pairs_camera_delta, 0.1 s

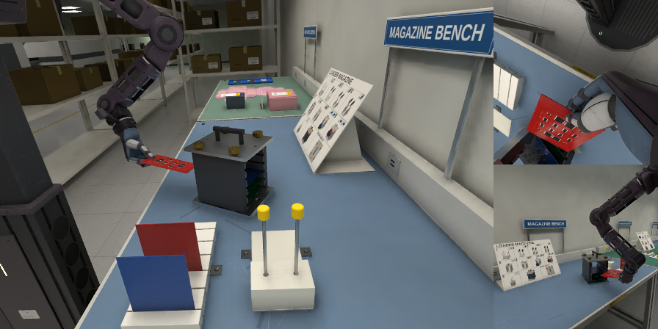R -267 -16 776, 89 35 -30, -27 92 28, 0, tips 12 35 104, 20 43 105, 5 43 105, -9 35 47, -18 35 43. Base. Camera 415, -6 -90 -43

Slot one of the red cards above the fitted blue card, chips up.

position x=+25 y=-13 z=+49 rotation rx=+9.0 ry=+18.1 rz=-5.4 thumb thumb_x=+7 thumb_y=+36 thumb_z=-25 index index_x=-6 index_y=-20 index_z=-11 middle middle_x=-1 middle_y=-18 middle_z=-12 ring ring_x=+0 ring_y=+0 ring_z=+0 little little_x=+0 little_y=+0 little_z=+0
